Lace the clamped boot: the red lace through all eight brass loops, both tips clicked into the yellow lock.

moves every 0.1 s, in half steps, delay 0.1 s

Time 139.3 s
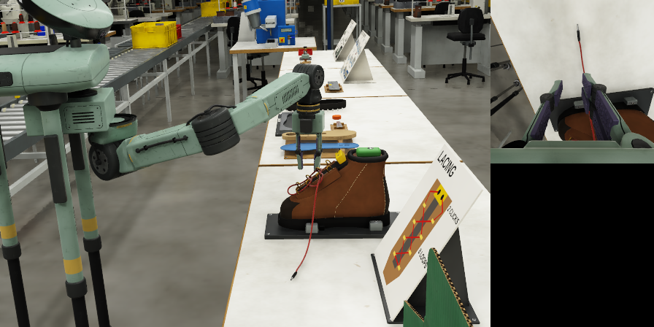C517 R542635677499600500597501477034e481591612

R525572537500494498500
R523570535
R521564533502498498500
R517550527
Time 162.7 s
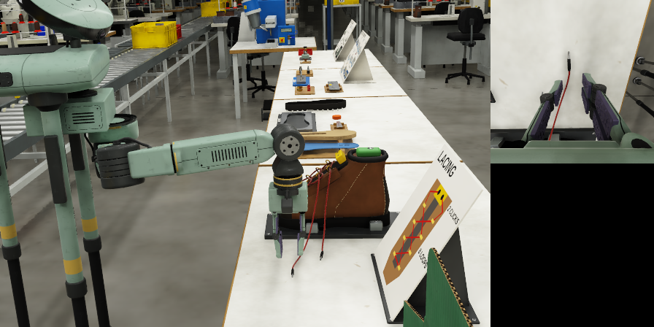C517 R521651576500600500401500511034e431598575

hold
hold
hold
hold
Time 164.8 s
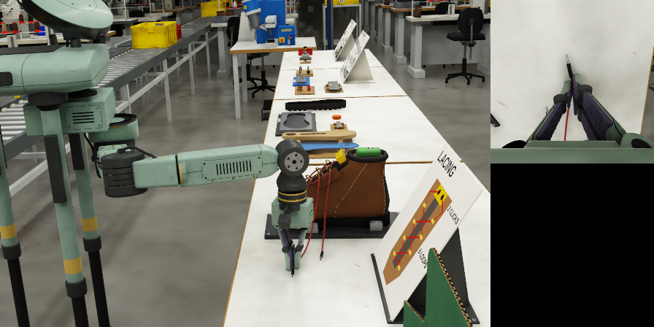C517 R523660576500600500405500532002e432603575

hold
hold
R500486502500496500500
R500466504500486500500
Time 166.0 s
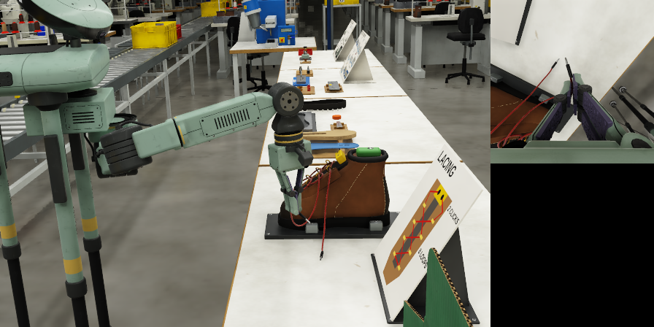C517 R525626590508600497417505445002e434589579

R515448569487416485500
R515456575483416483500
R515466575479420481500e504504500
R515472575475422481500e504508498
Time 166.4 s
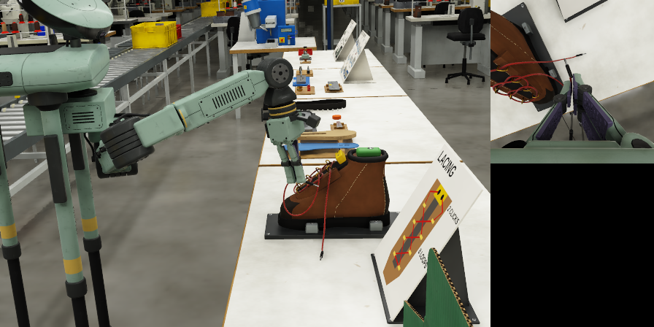C517 R528616603520598495458504409002e435587580

R513480577469422479500
R511486576467426479500
R511496576469438481500
R511504570475454485500
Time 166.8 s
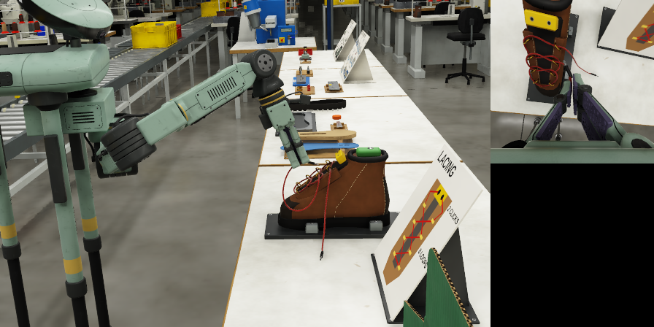C517 R530612619539592490512484402002e435588580

R514514557484472491500
R515520539494486496500
R513520519
R510514504500500500500
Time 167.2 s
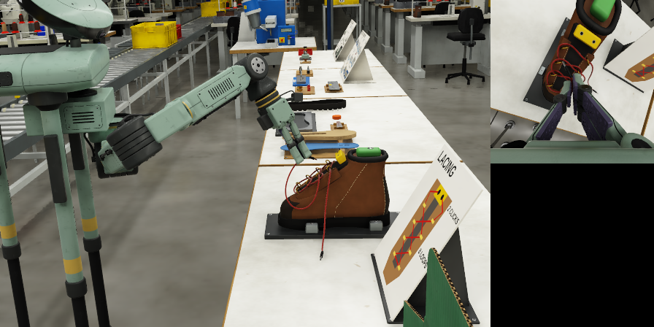C517 R533614631548587489532471410002e439588581

R506508500
R504504498
hold
hold
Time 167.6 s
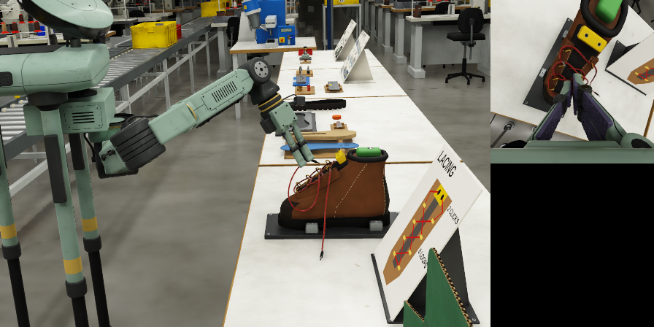C517 R534616631548587489532471410002e440589581

hold
hold
R500502502512512490500
R500504504523522481500
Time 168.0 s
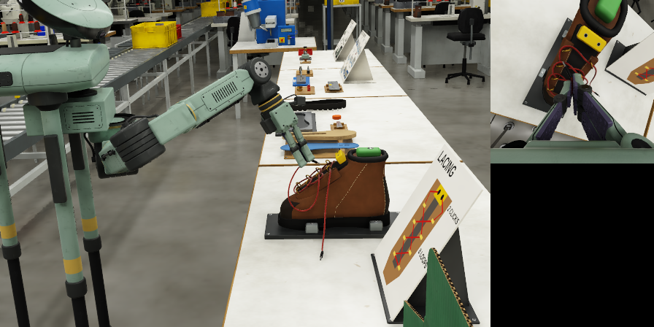C517 R534616631548587489531471410002e439590580

R500506504525524477500
R502508502521522481500
R502506502517516487500
R502504502510508492500
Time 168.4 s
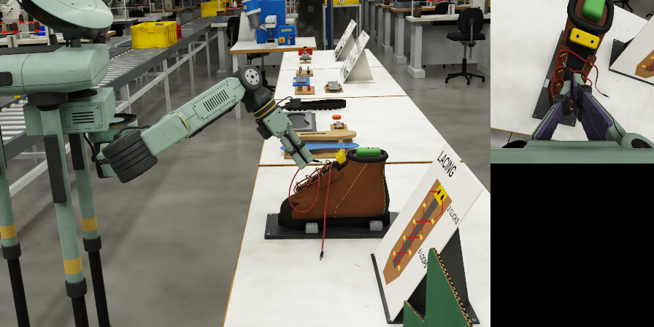C517 R534617632558581494514483402002e435594577

R500502502504504496500
hold
R500500500
hold
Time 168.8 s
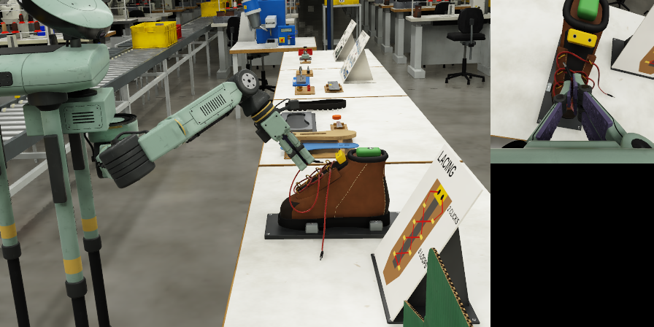C517 R535618632561579495509487401002e434596577

hold
hold
R500504500500498492500
R502508498501496482500
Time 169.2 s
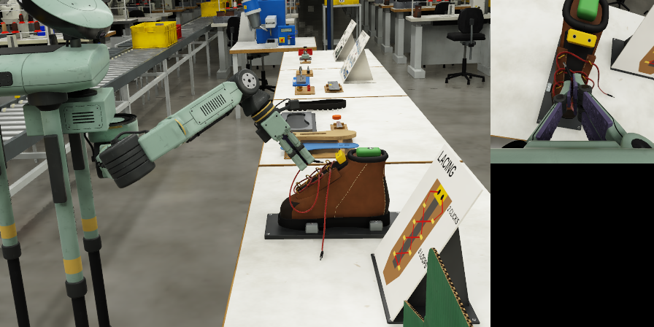C517 R535618632561579495509487401002e434596577

R502510496501492472500
R500510496501492466500
R500510496499492470500
R500508498499494478500
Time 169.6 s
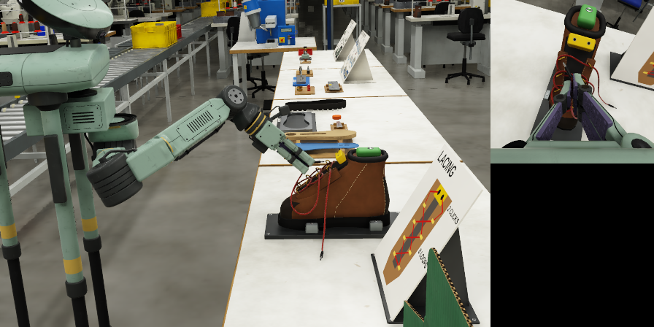C517 R535620632576565499511486402002e427606573

R502506500501496486500
hold
R500500500500500498500
hold
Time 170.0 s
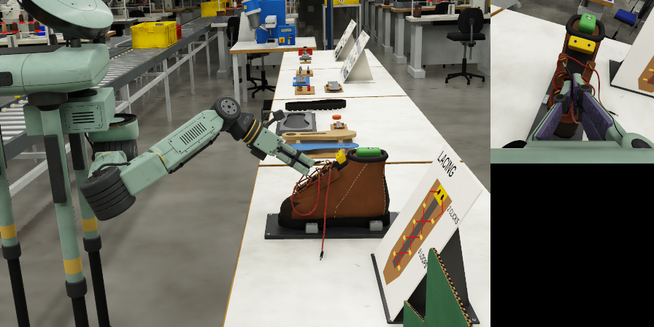C517 R535621632581558501512485402002e423613572

hold
hold
R500504498
R498508498
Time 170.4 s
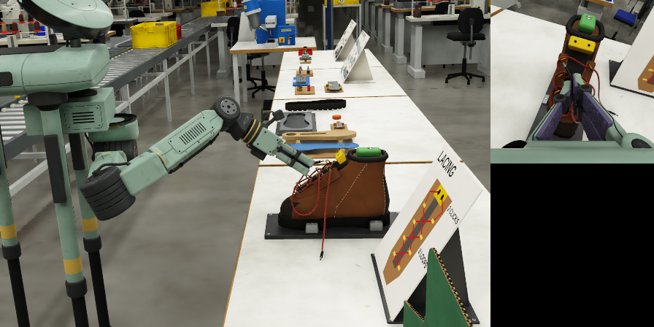C517 R535621631581558501512485402002e423613572

R500506500
R506504502
R512502502
R514502505
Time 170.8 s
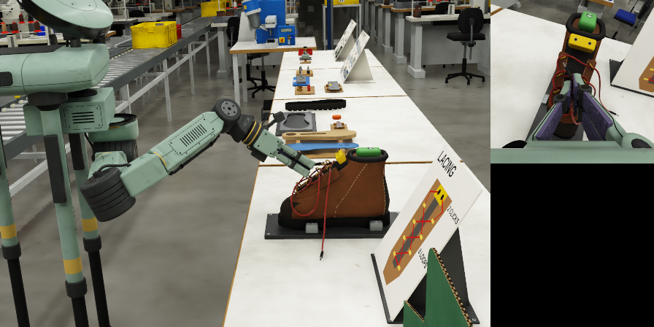C517 R536622632581558501512485402002e423613572

R512500506
R510498506
R508496504
R506494504
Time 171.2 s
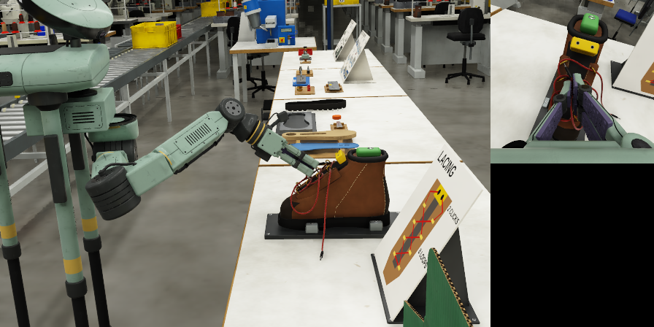C517 R538622633581558501512485402002e426613572

R504498502500502510500
R504500500497502520500
R504500498495502526500
R504502498495502528500
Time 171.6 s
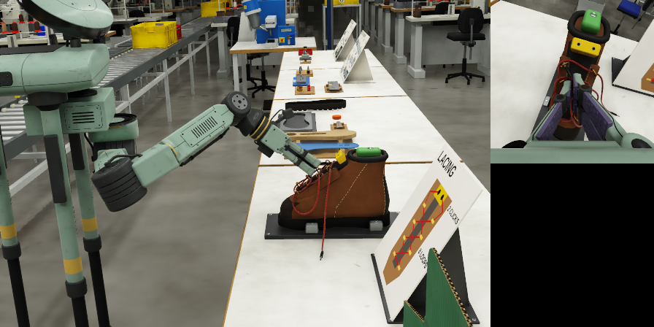C517 R539622633574567499513484402002e431606574

R506500500495502532500
R506496502493502534500
R506494502491500536500
R506494502489500536500
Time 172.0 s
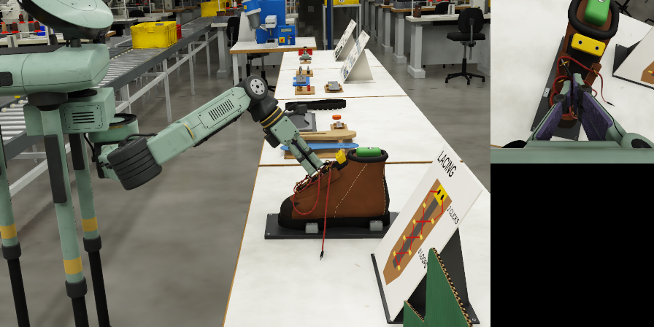C517 R540621633559581495515483403002e438598577

R508494502489498528500
R508494500489496522500
R508496500489494520500
R508496502487494518500
